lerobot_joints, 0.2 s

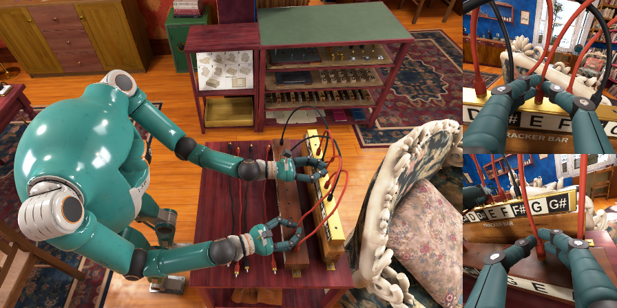R joints 29 4 8 102 34 -38 72, 638 -169 95, 93 34 -15, 31 -93 -19, 3, tips 0 -12 146, 12 5 147, -12 12 146. L joints 57 -4 -16 72 -55 -39 156, 734 3 175, 100 0 0, 0 -100 10, 2, tips 0 11 146, 12 -5 147, -12 -12 147. Torso joints 449. Base. Camera 500 -535 888, -6 65 -76, 100 2 -6
{"right_j1.pos": 29.1, "right_j2.pos": 4.0, "right_j3.pos": 7.6, "right_j4.pos": 102.4, "right_j5.pos": 33.9, "right_j6.pos": -37.7, "right_j7.pos": 71.9, "right_grip.pos": 3, "right_thumb_x.pos": 0.0, "right_thumb_y.pos": -11.8, "right_thumb_z.pos": 145.7, "right_index_x.pos": 11.5, "right_index_y.pos": 4.8, "right_index_z.pos": 146.7, "right_middle_x.pos": -11.5, "right_middle_y.pos": 12.5, "right_middle_z.pos": 146.2, "left_j1.pos": 56.9, "left_j2.pos": -3.8, "left_j3.pos": -16.3, "left_j4.pos": 71.7, "left_j5.pos": -55.2, "left_j6.pos": -38.5, "left_j7.pos": 155.7, "left_grip.pos": 2, "left_thumb_x.pos": 0.0, "left_thumb_y.pos": 11.0, "left_thumb_z.pos": 145.8, "left_index_x.pos": 11.5, "left_index_y.pos": -4.7, "left_index_z.pos": 147.0, "left_middle_x.pos": -11.5, "left_middle_y.pos": -12.0, "left_middle_z.pos": 146.5, "t1.pos": 449.4, "forward.pos": 0.0, "left.pos": 0.0, "turn_left.pos": 0.0}

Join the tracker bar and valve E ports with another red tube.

{"right_j1.pos": 27.8, "right_j2.pos": 4.9, "right_j3.pos": 6.2, "right_j4.pos": 101.3, "right_j5.pos": 36.9, "right_j6.pos": -32.9, "right_j7.pos": 69.3, "right_grip.pos": 0, "right_thumb_x.pos": 0.0, "right_thumb_y.pos": 1.7, "right_thumb_z.pos": 139.7, "right_index_x.pos": 11.5, "right_index_y.pos": -5.2, "right_index_z.pos": 142.3, "right_middle_x.pos": -11.5, "right_middle_y.pos": 4.5, "right_middle_z.pos": 142.7, "left_j1.pos": 57.0, "left_j2.pos": -3.7, "left_j3.pos": -16.2, "left_j4.pos": 71.3, "left_j5.pos": -55.2, "left_j6.pos": -38.4, "left_j7.pos": 155.9, "left_grip.pos": 0, "left_thumb_x.pos": 0.0, "left_thumb_y.pos": 3.0, "left_thumb_z.pos": 142.7, "left_index_x.pos": 11.5, "left_index_y.pos": 1.3, "left_index_z.pos": 144.4, "left_middle_x.pos": -11.5, "left_middle_y.pos": -8.3, "left_middle_z.pos": 145.2, "t1.pos": 449.2, "forward.pos": 0.0, "left.pos": 0.0, "turn_left.pos": 0.0}
